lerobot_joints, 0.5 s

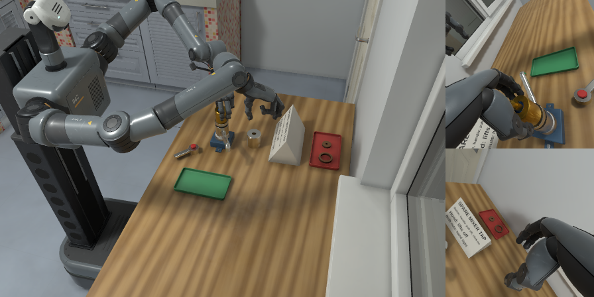R joints 92 30 -54 47 -111 73 -165, 724 16 292, 2 -3 -100, 94 34 1, 60, tips 17 8 123, 27 85 124, 6 85 125, -13 40 67. L joints 106 84 -107 118 118 -36 -19, 550 172 160, 0 0 -100, -51 86 0, 53, tips 17 -12 124, 27 -81 125, 6 -82 124, -13 -40 66. Torso joints 591. Base. Camera 840 -939 1077, -18 69 -70, 98 22 -4
{"right_j1.pos": 92.3, "right_j2.pos": 29.8, "right_j3.pos": -53.9, "right_j4.pos": 47.4, "right_j5.pos": -110.9, "right_j6.pos": 72.6, "right_j7.pos": -165.0, "right_grip.pos": 63, "right_thumb_x.pos": 17.1, "right_thumb_y.pos": 8.4, "right_thumb_z.pos": 123.2, "right_index_x.pos": 27.0, "right_index_y.pos": 84.9, "right_index_z.pos": 124.5, "right_middle_x.pos": 5.6, "right_middle_y.pos": 85.1, "right_middle_z.pos": 124.5, "right_ring_x.pos": -13.1, "right_ring_y.pos": 40.3, "right_ring_z.pos": 66.8, "left_j1.pos": 106.2, "left_j2.pos": 83.8, "left_j3.pos": -107.4, "left_j4.pos": 117.7, "left_j5.pos": 118.1, "left_j6.pos": -35.9, "left_j7.pos": -18.8, "left_grip.pos": 56, "left_thumb_x.pos": 17.3, "left_thumb_y.pos": -11.8, "left_thumb_z.pos": 123.5, "left_index_x.pos": 26.7, "left_index_y.pos": -81.4, "left_index_z.pos": 125.0, "left_middle_x.pos": 5.6, "left_middle_y.pos": -81.7, "left_middle_z.pos": 124.5, "left_ring_x.pos": -13.1, "left_ring_y.pos": -40.2, "left_ring_z.pos": 66.3, "t1.pos": 590.9, "forward.pos": 0.0, "left.pos": 0.0, "turn_left.pos": 0.0}

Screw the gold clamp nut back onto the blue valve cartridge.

{"right_j1.pos": 92.3, "right_j2.pos": 29.8, "right_j3.pos": -53.9, "right_j4.pos": 47.3, "right_j5.pos": -110.9, "right_j6.pos": 72.5, "right_j7.pos": -165.1, "right_grip.pos": 63, "right_thumb_x.pos": 16.9, "right_thumb_y.pos": 8.1, "right_thumb_z.pos": 122.9, "right_index_x.pos": 27.1, "right_index_y.pos": 84.7, "right_index_z.pos": 124.5, "right_middle_x.pos": 5.6, "right_middle_y.pos": 85.0, "right_middle_z.pos": 124.5, "right_ring_x.pos": -13.1, "right_ring_y.pos": 40.3, "right_ring_z.pos": 66.9, "left_j1.pos": 103.5, "left_j2.pos": 82.8, "left_j3.pos": -103.7, "left_j4.pos": 114.7, "left_j5.pos": 123.8, "left_j6.pos": -39.4, "left_j7.pos": -28.4, "left_grip.pos": 25, "left_thumb_x.pos": 17.2, "left_thumb_y.pos": -19.5, "left_thumb_z.pos": 123.6, "left_index_x.pos": 25.4, "left_index_y.pos": -66.3, "left_index_z.pos": 125.1, "left_middle_x.pos": 5.6, "left_middle_y.pos": -66.0, "left_middle_z.pos": 124.5, "left_ring_x.pos": -13.2, "left_ring_y.pos": -40.5, "left_ring_z.pos": 66.0, "t1.pos": 590.9, "forward.pos": 0.0, "left.pos": 0.0, "turn_left.pos": 0.0}
